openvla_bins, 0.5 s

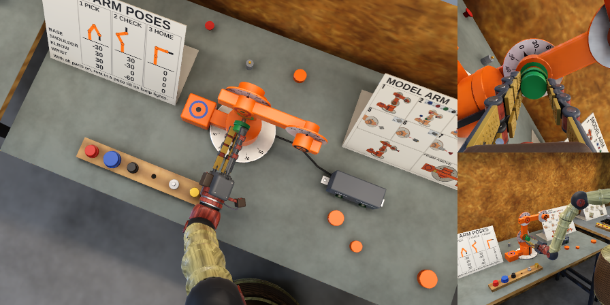R 25 -46 1289, 37 -92 16, 37 -1 -93, 36. Base. Camera 1417, 0 -17 -99

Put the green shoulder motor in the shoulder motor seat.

131 119 129 128 128 128 51 128 128 128
